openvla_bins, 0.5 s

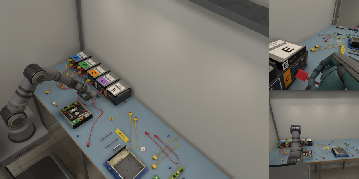R -254 40 1498, 35 21 91, 75 53 -41, 0, tips 15 30 91, 16 42 92, 6 37 54. Base. Camera 1203, 10 -69 -72

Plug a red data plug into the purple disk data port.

129 112 147 116 89 125 1 128 126 129 128 130 129 128 128 129 128 128 128
